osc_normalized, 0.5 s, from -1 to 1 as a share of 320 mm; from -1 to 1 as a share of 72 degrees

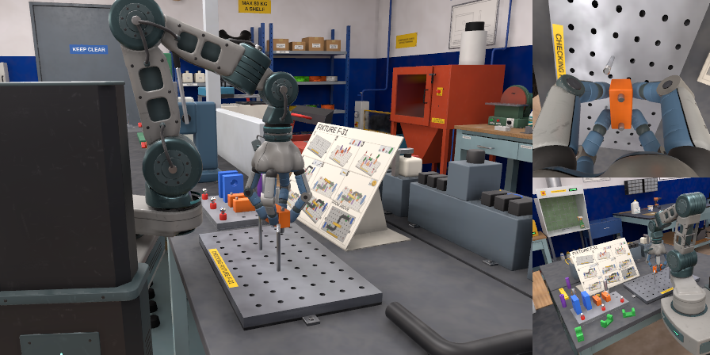R 39 -367 121, 0 1 -100, -35 -94 -1, 40, tips 0 -29 156, 29 0 157, 0 29 157, -29 0 157. Base. Camera -862 -296 401, 97 -5 -22, -6 -100 -1

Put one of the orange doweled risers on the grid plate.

[-0.052, 0.055, -0.159, -0.002, 0.004, -0.111, 0.69, 0.000, 0.000, 0.000, 0.000, 0.000, 0.000, 0.000, 0.000, 0.000, 0.000, 0.000, 0.000, 0.000, 0.000, 0.000]
